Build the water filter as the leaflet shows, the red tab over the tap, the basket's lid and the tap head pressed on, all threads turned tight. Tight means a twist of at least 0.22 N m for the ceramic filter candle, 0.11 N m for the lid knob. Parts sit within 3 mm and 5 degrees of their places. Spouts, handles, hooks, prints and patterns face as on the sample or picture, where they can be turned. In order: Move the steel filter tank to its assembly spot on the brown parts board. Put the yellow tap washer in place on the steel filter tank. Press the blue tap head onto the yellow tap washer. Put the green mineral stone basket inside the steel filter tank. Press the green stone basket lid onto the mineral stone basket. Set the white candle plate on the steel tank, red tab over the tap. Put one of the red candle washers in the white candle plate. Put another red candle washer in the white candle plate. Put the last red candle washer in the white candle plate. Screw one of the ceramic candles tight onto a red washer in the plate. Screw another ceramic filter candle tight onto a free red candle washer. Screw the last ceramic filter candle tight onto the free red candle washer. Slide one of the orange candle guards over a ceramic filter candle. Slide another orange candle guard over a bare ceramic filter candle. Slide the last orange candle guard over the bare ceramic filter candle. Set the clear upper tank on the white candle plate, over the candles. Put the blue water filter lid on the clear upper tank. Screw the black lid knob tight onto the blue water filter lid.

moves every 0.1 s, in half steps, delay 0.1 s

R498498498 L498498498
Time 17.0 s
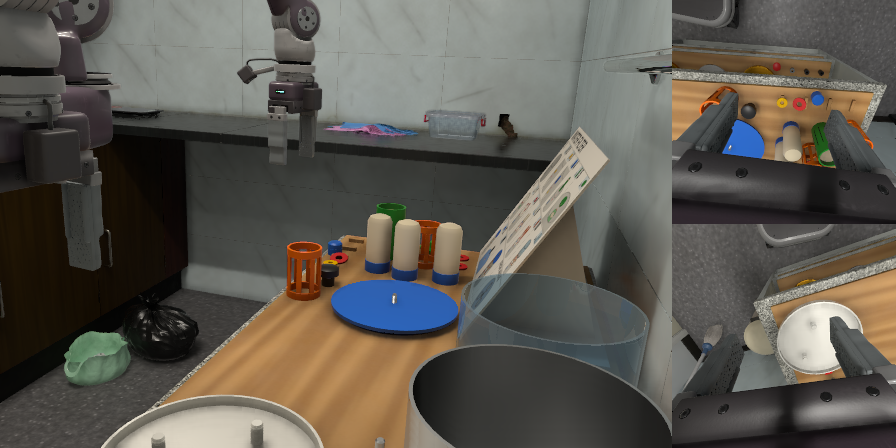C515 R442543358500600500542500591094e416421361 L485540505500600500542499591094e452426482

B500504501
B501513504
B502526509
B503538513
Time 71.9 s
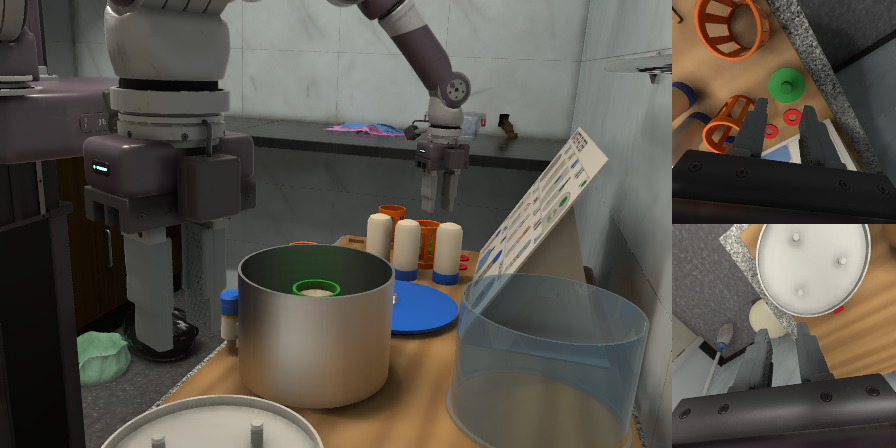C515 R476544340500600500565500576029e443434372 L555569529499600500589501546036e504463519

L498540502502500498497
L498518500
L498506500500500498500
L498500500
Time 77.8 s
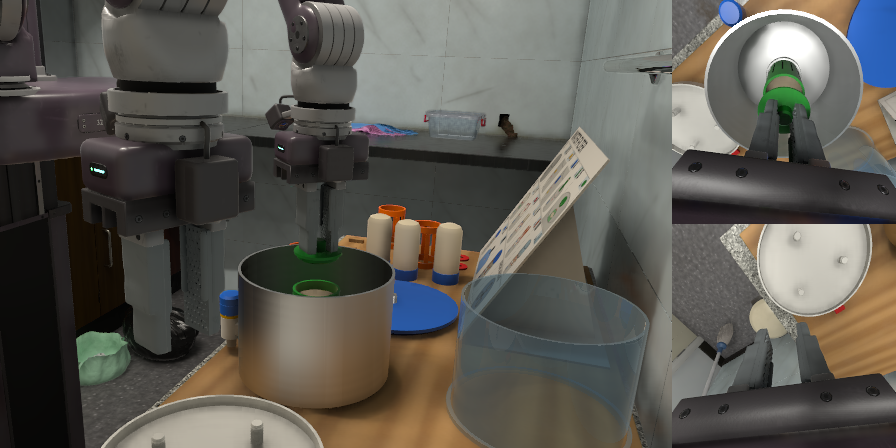C515 R476544340501600500565500576029e444434372 L499551409500600500589500545017e469445450

hold
L496498502
hold
L498502502
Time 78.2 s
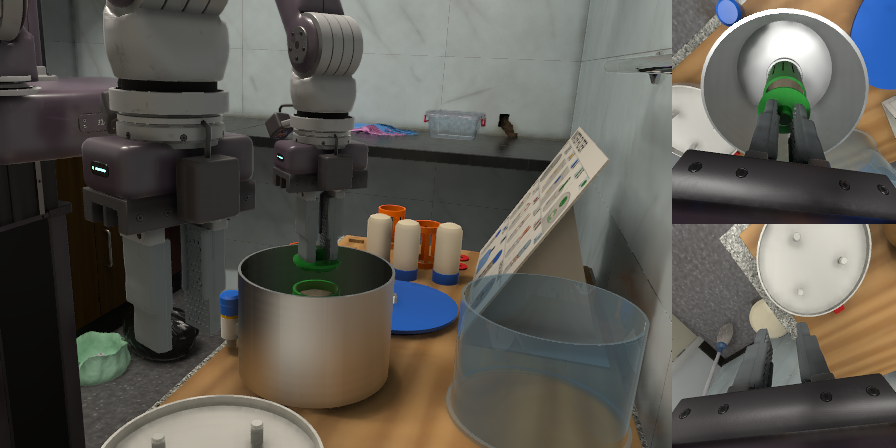C515 R476544340500600500565500576029e444434372 L498553409500600500589500545017e469447450

L500512502
L500522502
L498526504
L498524504
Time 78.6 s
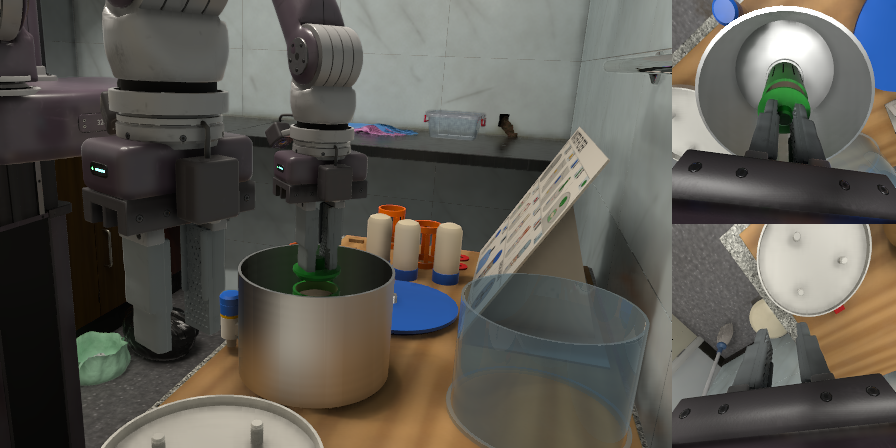C515 R476544340500600500565500576029e444434372 L498555409500600500589500545017e470449449

L498518502
L498514502
L498514502
L498516504
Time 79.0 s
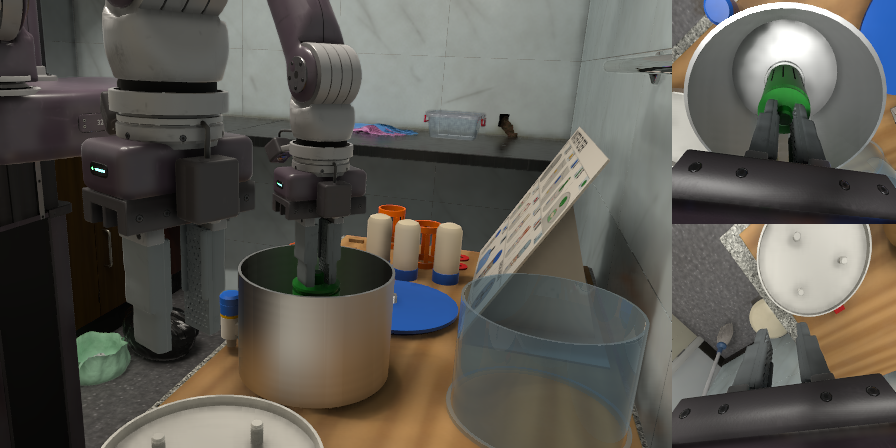C515 R476544340501600500565500576029e444434372 L498560409500600500589500545017e471452448

L498518502
L498524502
Re500504500 L498524502e507514490
hold
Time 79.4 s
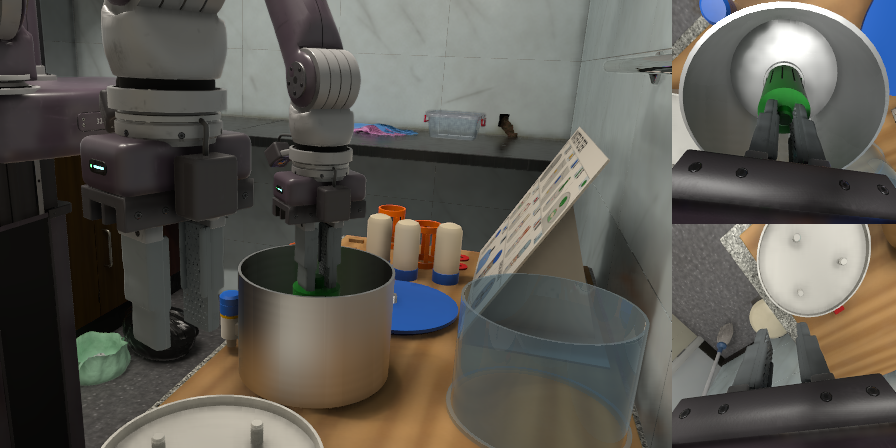C515 R475544340501600500565500576029e444434372 L498561409501600500589500545017e471453447

hold
hold
L498516502
L498508502
L498498502
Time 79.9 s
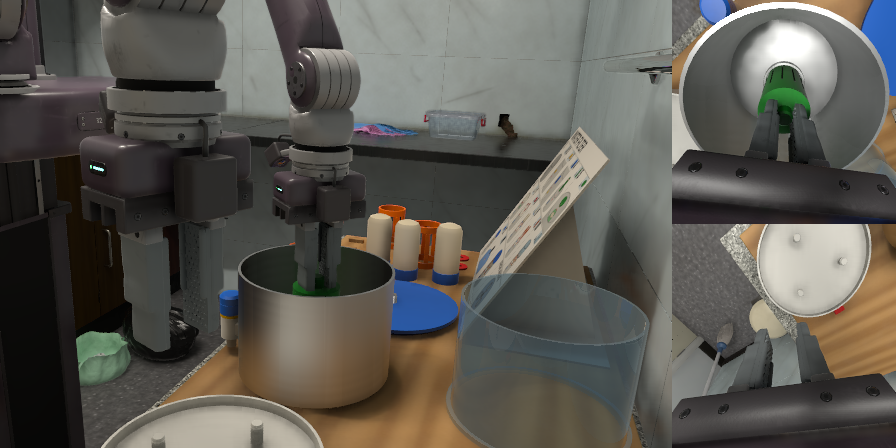C515 R475544340501600500565500576029e444434372 L498561409501600500589500545017e472453447

L496492502
L496490502
hold
hold
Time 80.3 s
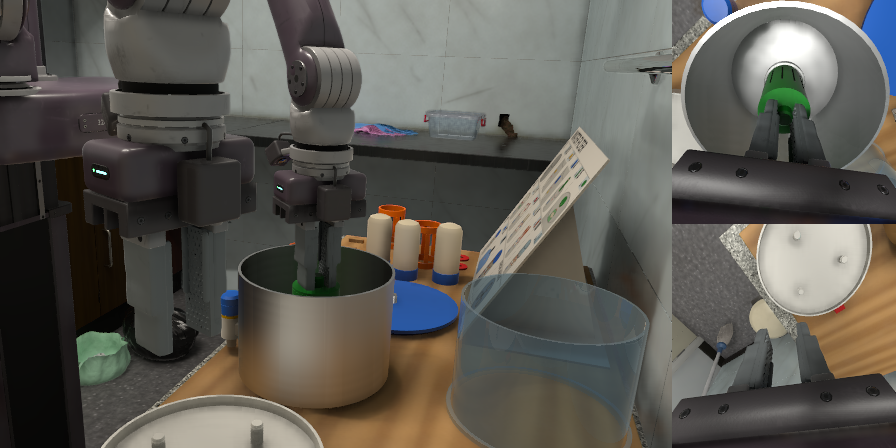C515 R476544339500600500565500576029e443434372 L498561409500600500589500545017e471451447

hold
hold
L500502502
L500506502500500500516
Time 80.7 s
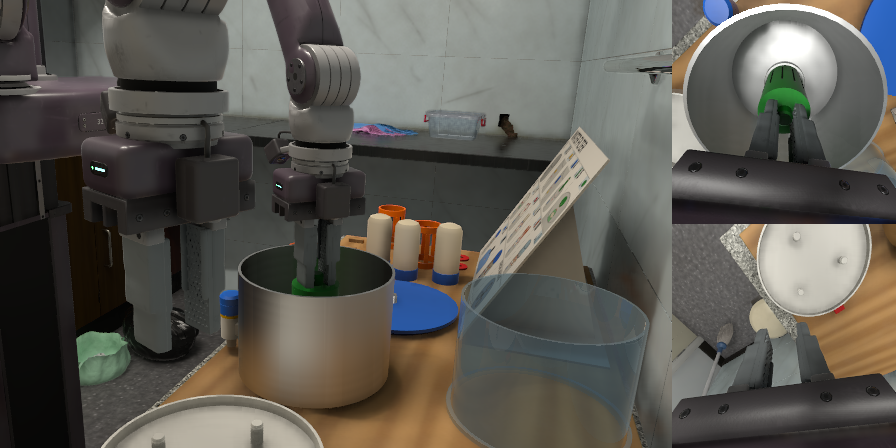C515 R476544340500600500565500576029e443434372 L498560409500600500589500545017e471451447

L498504502
hold
hold
hold
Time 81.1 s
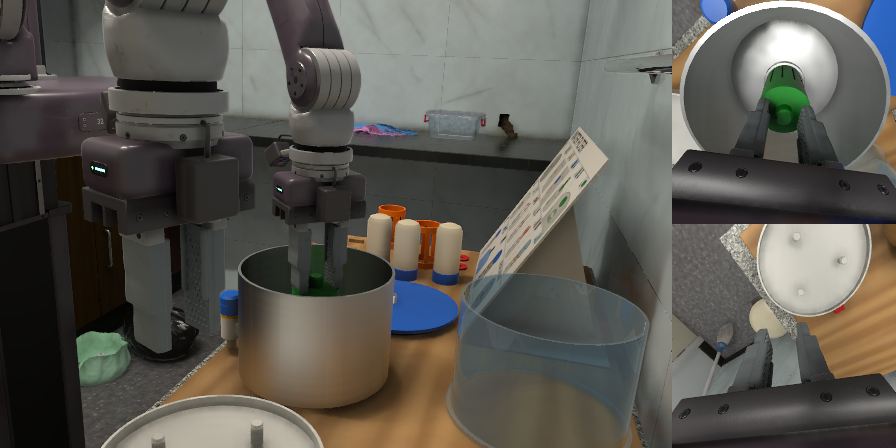C515 R476544340500600500565500576029e443434372 L498561409500600500589500545033e471452447

hold
R501504510 L498488504
R505514520 L498474504
R510530535500502500500 L501448512502508498500
R515542547 L502432526506516498503
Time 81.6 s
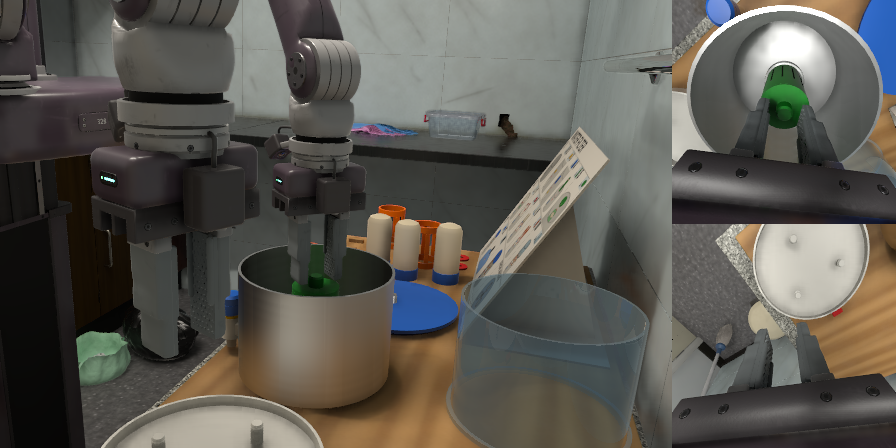C515 R477546342500600500565500576029e444435373 L498558409500600500590500544033e471450448

R518554559500504500500 L504442558510522499500
R520562569 L506462588512524499500
R523566573500504498500 L509490604510522497500
R522564569 L509510608510520499500
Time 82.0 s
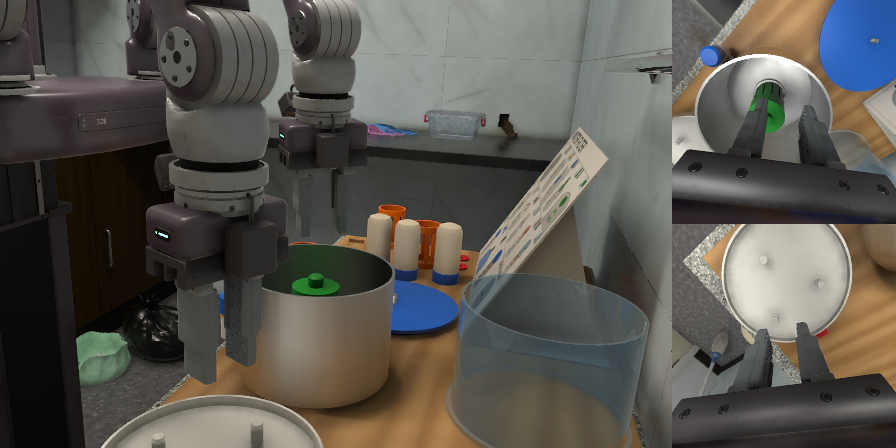C515 R481559355500600500567500574029e451441376 L499547422503600506596496529036e469439454

R518560561500502498500 L507524608510518499500
R515552549500502498500 L507530608508516499503
R508540532 L507532608508516499500
R503526516500502500500 L507532606510518499500
